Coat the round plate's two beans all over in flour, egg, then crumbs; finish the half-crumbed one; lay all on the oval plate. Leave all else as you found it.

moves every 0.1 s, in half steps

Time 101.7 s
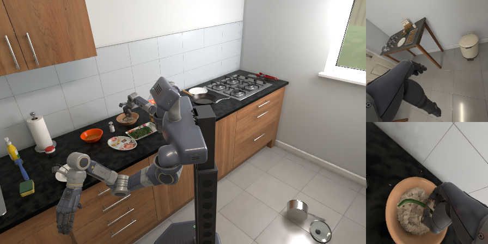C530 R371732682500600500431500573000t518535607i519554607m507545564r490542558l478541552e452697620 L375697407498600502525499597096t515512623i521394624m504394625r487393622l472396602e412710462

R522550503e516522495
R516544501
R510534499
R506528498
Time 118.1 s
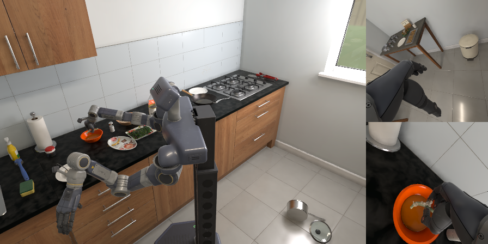C530 R314727620500600500426500568000t517535606i519555608m506544564r490542558l478542552e412692602 L375697407498600502525499597096t515512623i521394624m504394625r487393622l472396602e412710462

hold
R496514498
R490532497
R486546495
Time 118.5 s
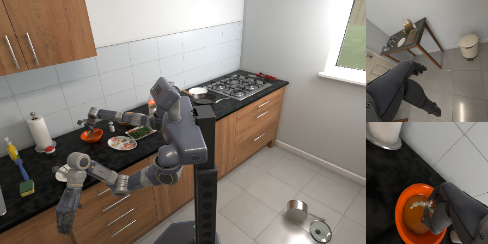C530 R313732620500600500426500568000t517535606i519555608m506544564r490542558l478542552e411693601 L375697407498600502525499597096t515512623i521394624m504394625r487393622l472396602e412710462

R484550495
R490544497
R496534496
R500528498
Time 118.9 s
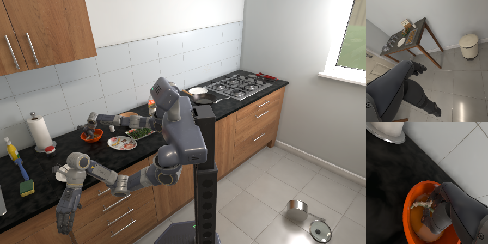C530 R310742620500600500426500568000t517535606i519555608m506544564r490542558l478542552e409696597 L375697407498600502525499597096t515512623i521394624m504394625r487393622l472396602e412710462

R502522498
R508512504
R510502507
R513498511
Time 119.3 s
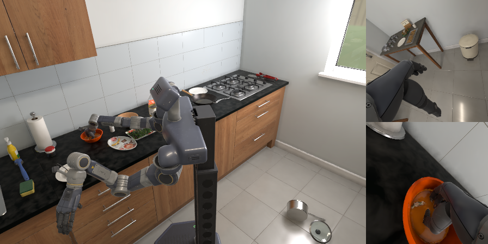C530 R311744621500600500426500568000t517535606i519555608m506544564r490542558l478542552e410698597 L375697407498600502525499597096t515512623i521394624m504394625r487393622l472396602e412710462

R513498509
R508498502
R500498494
R495498490
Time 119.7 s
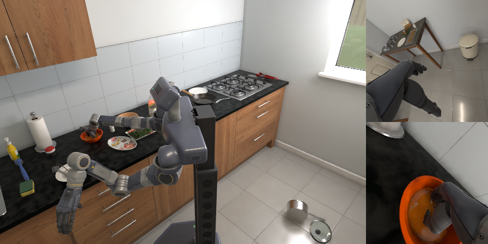C530 R311745622500600500426500568000t517535606i519555608m506544564r490542558l478542552e411698598 L375697408498600502525499597096t515512623i521394624m504394625r487393622l472396602e412710462

R498494492
R500482496e492484500
R502466498
R504444498
